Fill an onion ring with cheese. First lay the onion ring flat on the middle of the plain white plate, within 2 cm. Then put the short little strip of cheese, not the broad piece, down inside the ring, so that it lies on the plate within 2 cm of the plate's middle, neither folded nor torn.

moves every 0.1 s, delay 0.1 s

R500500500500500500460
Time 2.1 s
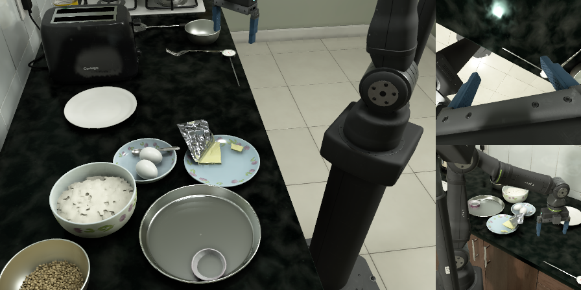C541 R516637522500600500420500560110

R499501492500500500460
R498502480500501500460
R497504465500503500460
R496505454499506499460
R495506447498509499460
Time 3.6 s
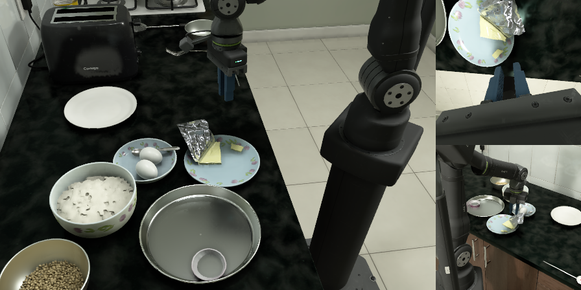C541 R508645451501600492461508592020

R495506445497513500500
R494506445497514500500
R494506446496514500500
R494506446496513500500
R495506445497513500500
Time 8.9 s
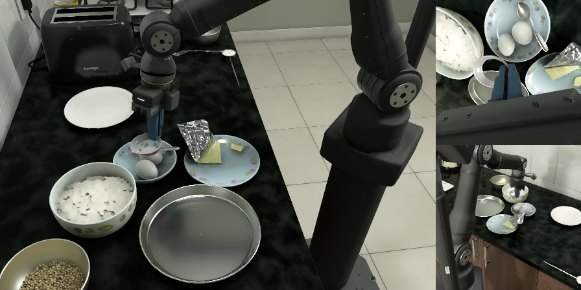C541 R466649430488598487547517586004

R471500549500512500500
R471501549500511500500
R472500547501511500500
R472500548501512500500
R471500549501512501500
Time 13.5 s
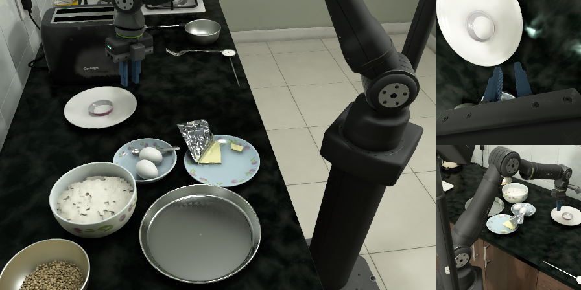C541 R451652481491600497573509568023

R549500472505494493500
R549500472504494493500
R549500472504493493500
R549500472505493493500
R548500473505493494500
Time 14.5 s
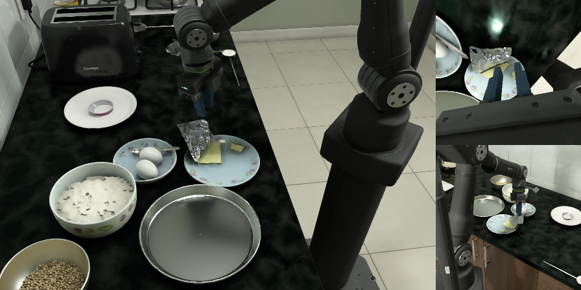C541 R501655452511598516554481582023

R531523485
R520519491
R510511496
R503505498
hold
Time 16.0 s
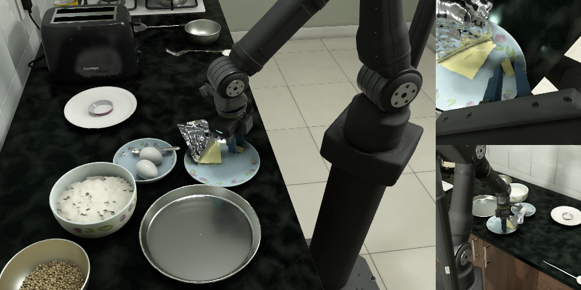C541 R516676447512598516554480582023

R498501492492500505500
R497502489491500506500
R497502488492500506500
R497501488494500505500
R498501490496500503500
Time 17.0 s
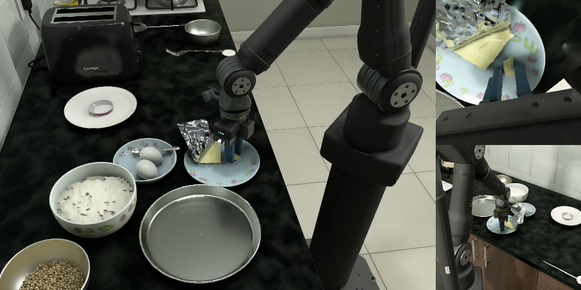C541 R514678440502600501555498583023

R500501501
hold
R500501500500500500490
hold
hold
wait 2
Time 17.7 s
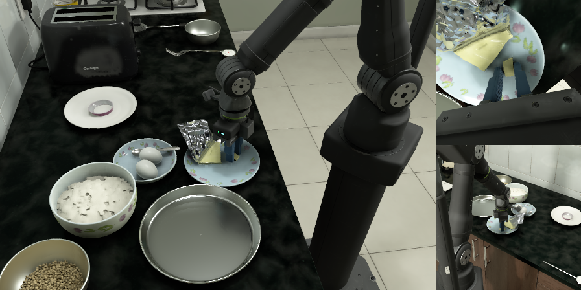C541 R514678440502600501555498583014

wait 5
R500500500
R500497500
R500491500
R500481500
R500475500
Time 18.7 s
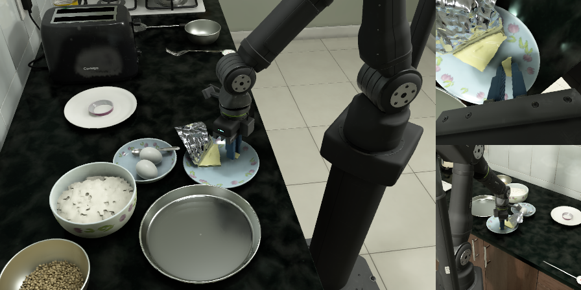C541 R514674440502600501555498583013

R499482500
R499493500
hold
hold
R496488502
R491476505
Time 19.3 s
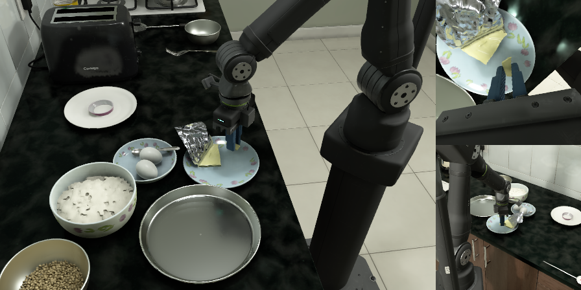C541 R514669440502600501555498583013

R482467510
R472465514
R463473519
R456485522501500501500
R451494524
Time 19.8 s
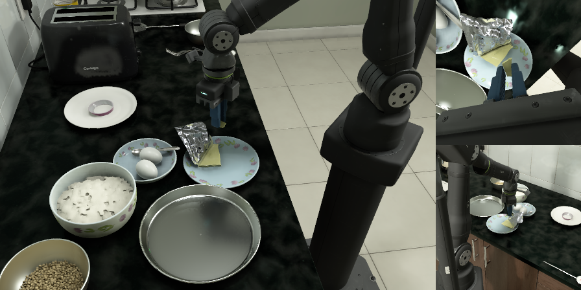C541 R500653448501600501555499583013

R453498524500501501500
R451500525500501501500
R452500524
R451501525501500502500
R452501525
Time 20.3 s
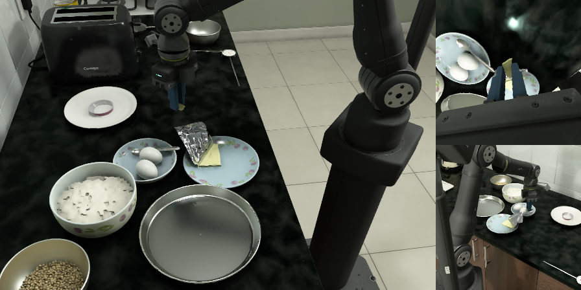C541 R474652461500600501556499583013

R453500524
R452500524
R452500524500501502500
R452502524
R451506525501500502500
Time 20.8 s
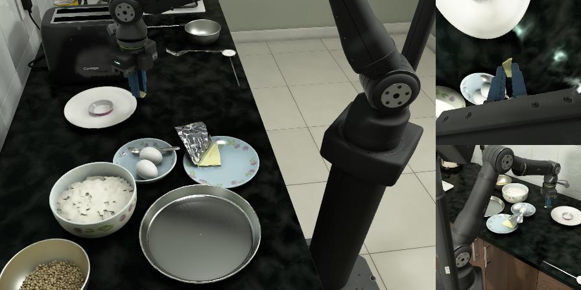C541 R449652474498600501557500582013

R454512523
R457520521
R462527520
R472526515500501501500
R481521509
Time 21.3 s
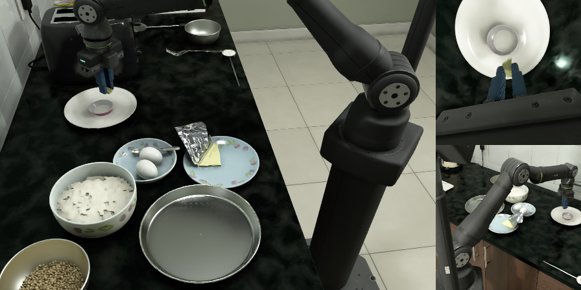C541 R427661486497600502556500583013

R491511504
hold
hold
hold
R500511500
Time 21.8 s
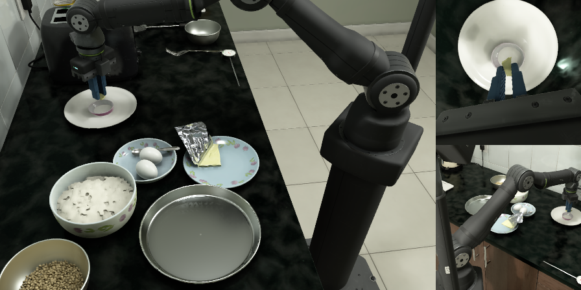C541 R423666487497600502557500582013

R499521500
R500523500
R500518501
R500515501
R499511500
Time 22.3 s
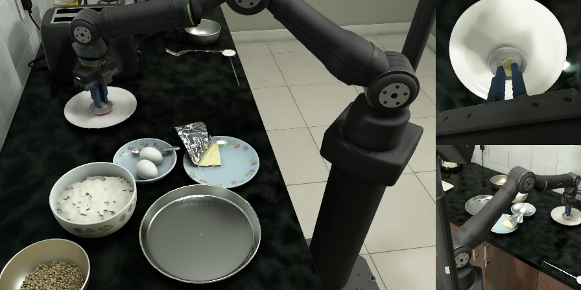C541 R423674487497600502557500582013

R500506500
hold
hold
hold
R500500500500500500508
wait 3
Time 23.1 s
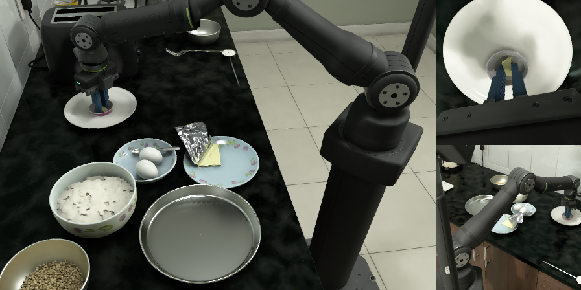C541 R423677488497600502557500582013

hold
hold
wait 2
R500491500
R502480499
R506466499
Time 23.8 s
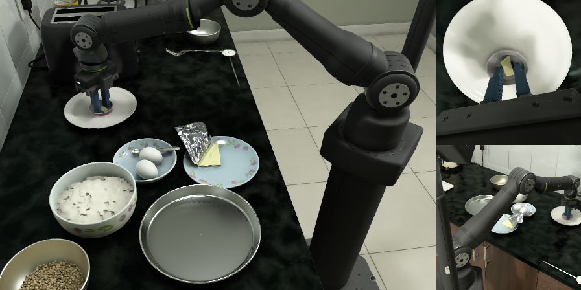C541 R423674488497600502557500582021

R510458498
R515454498
R517454498
R516461499
R512474499
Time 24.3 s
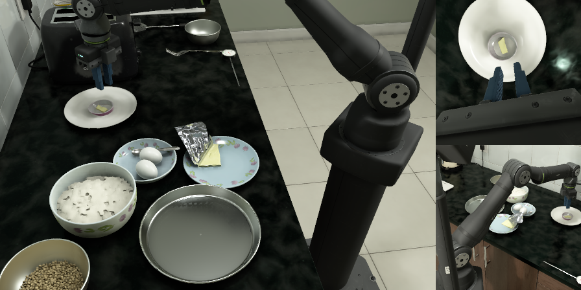C541 R430652487496600502557500582021

R506486499
hold
hold
hold
hold
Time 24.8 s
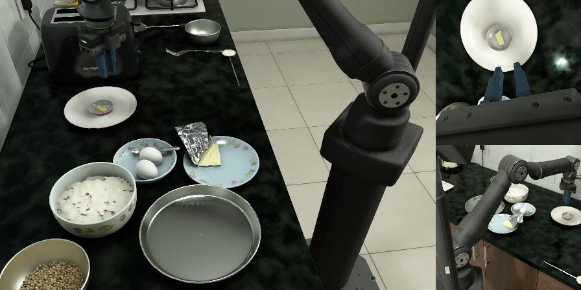C541 R432647486496600502557500582021

hold
hold
hold
hold
hold
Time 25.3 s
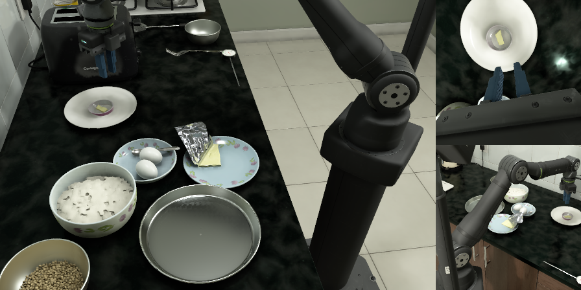C541 R432647486497600502557500582021

done
